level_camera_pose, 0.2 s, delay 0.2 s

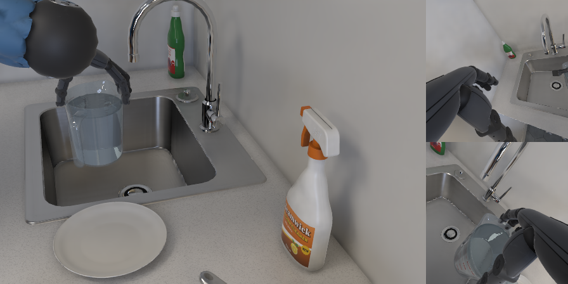R -236 416 879, -5 100 -2, 89 5 45, 96, tips 17 -12 121, 30 114 118, 6 115 121, -18 109 120. L -517 132 920, 0 100 0, -44 0 -90, 96, tips 17 13 122, 29 -106 123, 6 -107 125, -18 -107 121. Camera 772, 2 51 86, 100 -3 0
R441604470495600498589505545096t500500500i500500500m500500500r500500500 L371533480500600500456500410096t500500500i500500500m500500500r500500500

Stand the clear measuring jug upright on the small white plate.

R447604449496600497580505560095t502535502i500478506m500480503r499497501
